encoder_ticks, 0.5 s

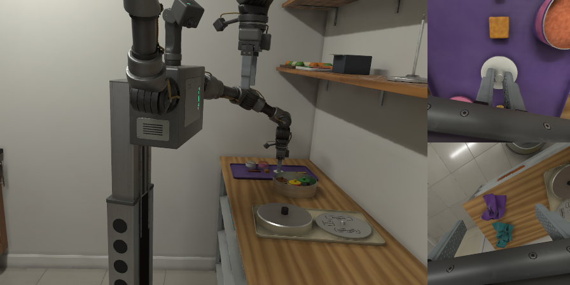R joints -5 146 27 108 -80 57 131, 377 -399 567, 0 0 -100, 0 100 0, 110. L joints 71 59 -102 53 -61 9 88, 473 639 26, 0 0 -100, -1 100 0, 15. Torso joints 850. Base. Camera 468 -1245 624, -19 95 -24, 98 21 5
1988,3712,2350,3276,1143,2697,3534,110,2854,2724,888,2653,1351,2148,3048,15,850,0,0,2048

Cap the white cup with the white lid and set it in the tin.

1990,3711,2350,3278,1142,2696,3534,110,2880,2752,897,2698,1322,2130,3055,0,850,0,0,2048
